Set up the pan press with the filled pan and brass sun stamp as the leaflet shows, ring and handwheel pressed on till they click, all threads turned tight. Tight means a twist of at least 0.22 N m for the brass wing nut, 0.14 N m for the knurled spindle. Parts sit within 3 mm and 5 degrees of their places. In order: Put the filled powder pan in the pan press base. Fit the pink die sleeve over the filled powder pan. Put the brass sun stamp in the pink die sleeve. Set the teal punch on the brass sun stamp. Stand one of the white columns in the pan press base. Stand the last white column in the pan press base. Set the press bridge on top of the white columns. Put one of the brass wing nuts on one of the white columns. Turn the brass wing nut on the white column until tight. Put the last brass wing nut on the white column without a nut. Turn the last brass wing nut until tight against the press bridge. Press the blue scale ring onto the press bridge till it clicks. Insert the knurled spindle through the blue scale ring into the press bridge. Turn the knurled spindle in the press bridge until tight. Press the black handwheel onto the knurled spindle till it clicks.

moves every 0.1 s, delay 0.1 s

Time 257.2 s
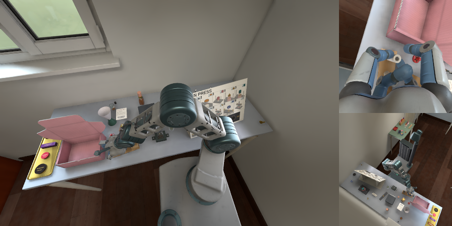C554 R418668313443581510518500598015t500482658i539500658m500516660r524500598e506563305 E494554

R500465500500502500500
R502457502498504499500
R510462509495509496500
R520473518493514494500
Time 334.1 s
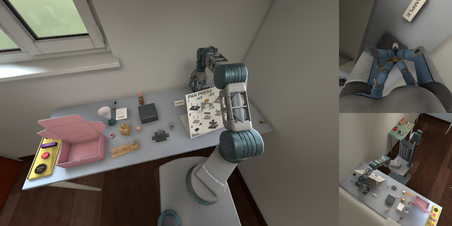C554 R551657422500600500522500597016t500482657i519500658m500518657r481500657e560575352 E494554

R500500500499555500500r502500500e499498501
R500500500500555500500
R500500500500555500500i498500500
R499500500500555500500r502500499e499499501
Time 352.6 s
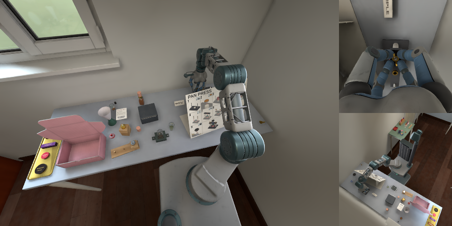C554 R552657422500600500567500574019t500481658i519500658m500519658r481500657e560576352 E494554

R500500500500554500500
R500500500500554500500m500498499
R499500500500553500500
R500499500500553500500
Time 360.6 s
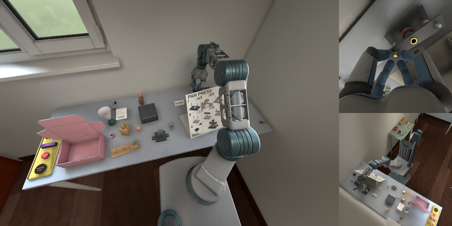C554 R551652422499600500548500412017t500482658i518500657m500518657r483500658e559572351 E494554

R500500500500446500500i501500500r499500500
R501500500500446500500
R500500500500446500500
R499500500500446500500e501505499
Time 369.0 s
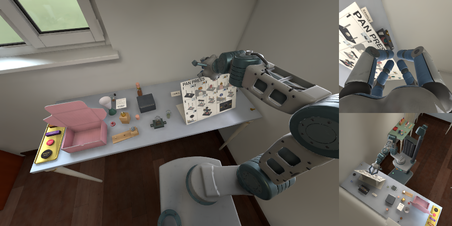C554 R551599396497564576582457539018t500482657i518500657m500518657r482500658e574545278 E494554

B433500493
B432500492
B433501491
B435501489
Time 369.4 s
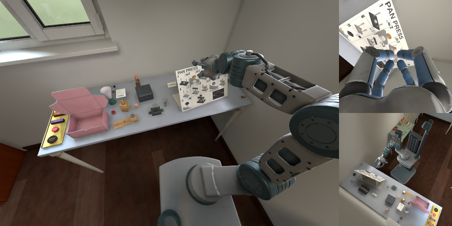C554 R551599396497564577581457539018t500482657i518500657m500518657r482500658e575545275 E494554

B439501492
B444500494
R500500501 B449500494
B455500494
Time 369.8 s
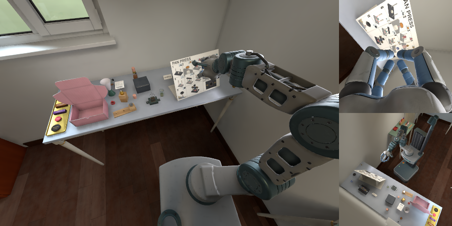C554 R551599396497564577582457539018t500482657i518500657m500518657r482500658e574545276 E494554

B463500494
B472500496
B482500497
B491500499
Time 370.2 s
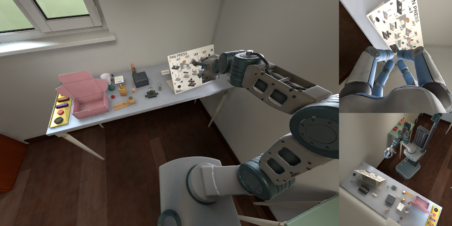C554 R551599396497564577582457539018t500482657i518500657m500518657r482500658e574545278 E494554

B499500496
B504500489
B508500477
R501500500 B512500465
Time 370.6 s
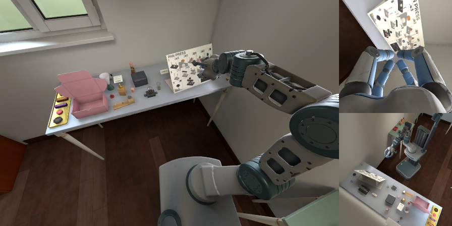C554 R551599396497564577581457539018t500482657i518500657m500518657r482500658e574545279 E494554

B515500454
B518499445
R501500500 B521499437
B523499432
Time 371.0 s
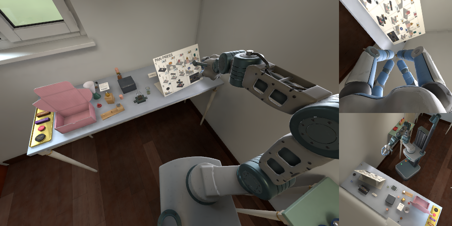C554 R551599396497564577582457539018t500482657i518500657m500518657r482500658e575545279 E494554

B524498428
R501500500 B525498424
B526498423
B525498424
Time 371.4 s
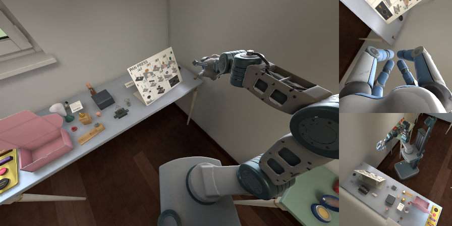C554 R552599396497564576582457539018t500482657i518500657m500518657r482500658e575545279 E494554

B525498426
B524498430
B522498437
B519499444
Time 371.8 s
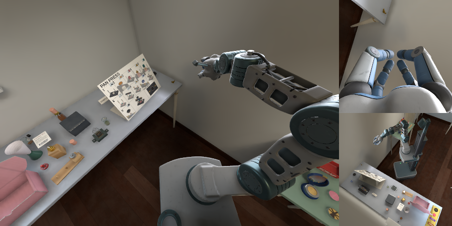C554 R552599396497564576582457539018t500482657i518500657m500518657r482500658e575545278 E494554

B516499453
R499500500 B513499461
R499500500 B509499472
B505499484
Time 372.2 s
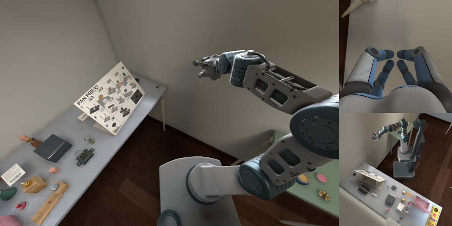C554 R552599396497564576582457539018t500482657i518500657m500518657r482500658e574545278 E494554

R498499499 B503499495
B506499505
B515500517
B526500531
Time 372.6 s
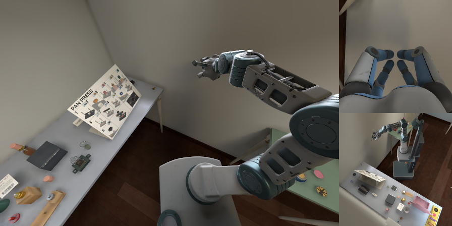C554 R551599396497564577582457539018t500482657i518500657m500518657r482500658e574545280 E494554

B535501543
R498501502 B543502553
B551503561
B557503566
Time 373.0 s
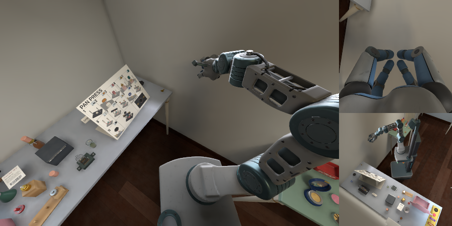C554 R551599396497564577582457539018t500482657i518500657m500518657r482500658e573545283 E494554

B562504570
B565505575
R499500500 B566505577
B566505574
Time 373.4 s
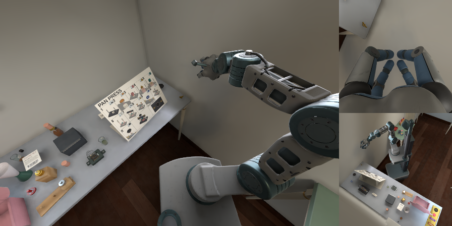C554 R551599396497564576582457539018t500482657i518500657m500518657r482500658e574545278 E494554

B565505572
B561505568
B556504561
B550503552
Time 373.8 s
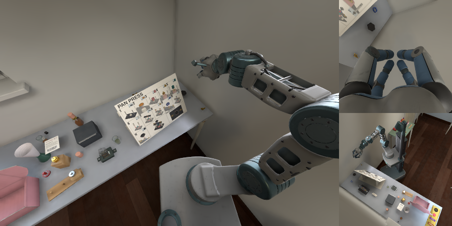C554 R551599396497565576581457539018t500482657i518500657m500518657r482500658e573545282 E494554

B542503545
B534502537
R501499498 B525502525
B514501513
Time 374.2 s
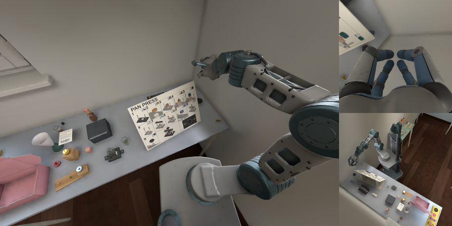C554 R551599396497564576581457539018t500482657i518500657m500518657r482500658e574545280 E494554

R502499499
hold
hold
hold
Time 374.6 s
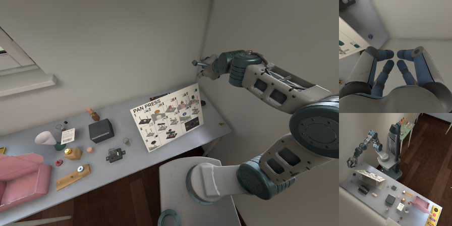C554 R551599396497564577582457539018t500482657i518500657m500518657r482500658e574545279 E494554

hold
R500500499
hold
hold
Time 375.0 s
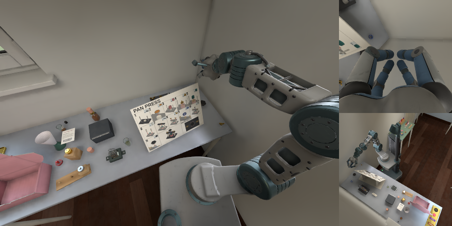C554 R551599396497564576581457539018t500482657i518500657m500518657r482500658e574545278 E494554

hold
R502504498499498498500t500498500i502500500m500503500r497500500 B500500500
R505508496497496495500t500496500i504500500m500504500r496500500
R509513492495493492500
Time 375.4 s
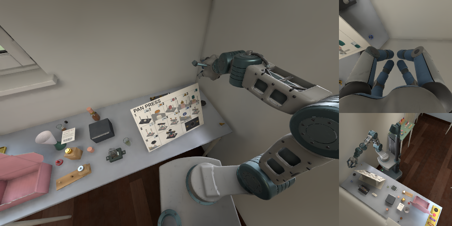C554 R552600395497565576580456541020t500480657i519500657m500520657r480500658e574545278 E494554

R512517490493491489500
R515521489492489488500
R514522488492488487500
R515522488492487487500
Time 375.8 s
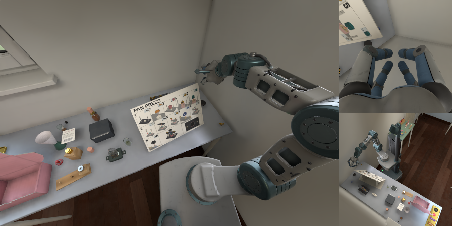C554 R557608391498573568566450556025t500478657i522500657m500522657r478500658e575545278 E494554

R515522487491487488500
R516522488491487489500
R515522488491487489500
R514523488491486489500
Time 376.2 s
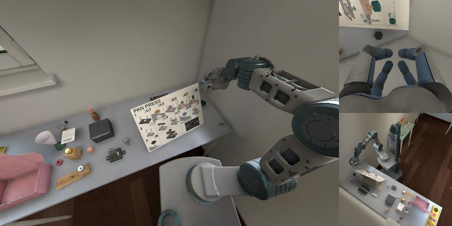C554 R563617385499581558544448573025t500478657i522500657m500522657r478500658e576545279 E494554

R515523488491486490500
R515522488492486491500
R515522488492486491500
R514522488491485491500
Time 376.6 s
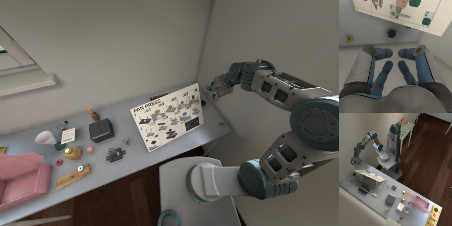C554 R569627379500588548520453586025t500478657i522500657m500522657r478500658e576546281 E494554

R514522489491485491500
R515522488491485492500
R515522488491484493500
R515522488491484494500
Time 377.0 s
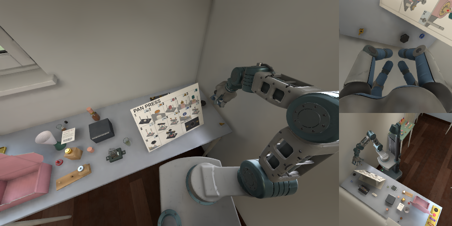C554 R576638373501594534492466594025t500478657i522500657m500522657r478500658e577547285 E494554

R515523488491484494500
R515523488490484494500
R514522488490484494500
R514522489491484495500
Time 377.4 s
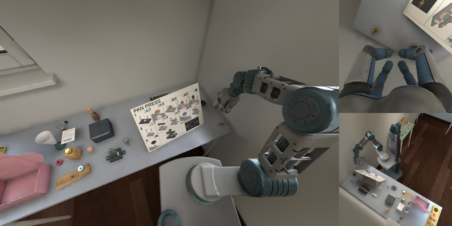C554 R582646368502597523470479593025t500478657i522500657m500522657r478500658e579549291 E494554

R515522488491484496500
R515522488491483496500e504509515
R514523489491484497500e504510515
R513527489491485498500e505512517
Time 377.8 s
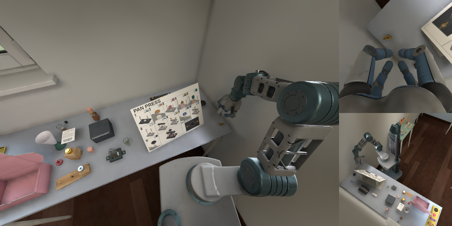C554 R588656363504599511447493585025t500478657i522500657m500522657r478500658e581552297 E494554

R511530491493487498500
R508527495496493498500
R503521498
R501512500500500500500
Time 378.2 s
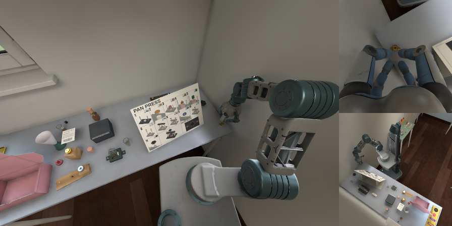C554 R592667360505600502435501576025t500478657i522500657m500522657r478500658e582556304 E494554

hold
hold
hold
hold
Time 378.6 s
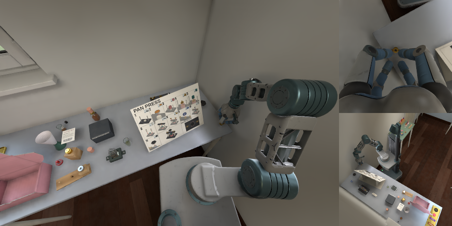C554 R592669360505600503435501576025t500478657i522500657m500522657r478500658e582557304 E494554

R500505501
R500512501
R501516501500499500500
R501517501
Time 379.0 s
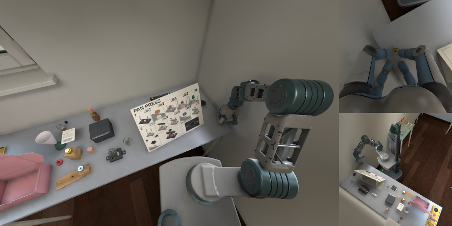C554 R592673360505600503435501576025t500478657i522500657m500522657r478500658e583558307 E494554

R501517500
R500517500
R500514501
R500510500
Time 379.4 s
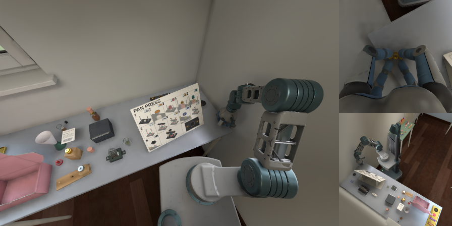C554 R592681360505600503435501576025t500478657i522500657m500522657r478500658e583561311 E494554

R500505500
hold
R500500500
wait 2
Rt500505500i496500500m500495500r506500500
hold
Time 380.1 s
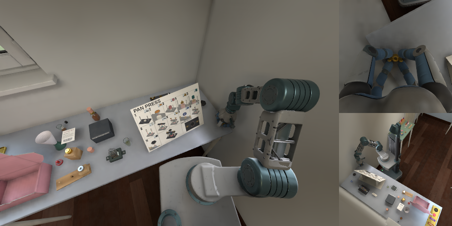C554 R592682360505600503435501576025t500478657i522500657m500522657r478500658e583562312 E494554

Rt500505500i496500500m500495500r506500500
Rt500505500i496500500m500495500r506500500
Rt500505500i496500500m500495500r506500500
Rt500501500i495500500m500499500r501500499
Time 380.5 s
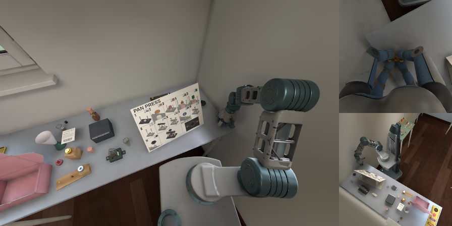C554 R592682360505600503435501576014t500484658i517500657m500517658r485500658e583562311 E494554

Rt500503498i496500498m500495497r505500497
Rt500506496i492500495m500490494r510500494
Ri493500496m500491495r510500495
Rt500504498i495500497m500494497r507500497
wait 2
R499491501
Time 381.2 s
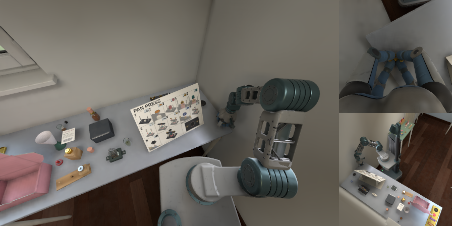C554 R592682360505600503435501576012t500485657i516500657m500515657r486500658e583562311 E494554

R497481504500498500500
R488476515500493500500
R480476528499487500500
R473480537499483500500
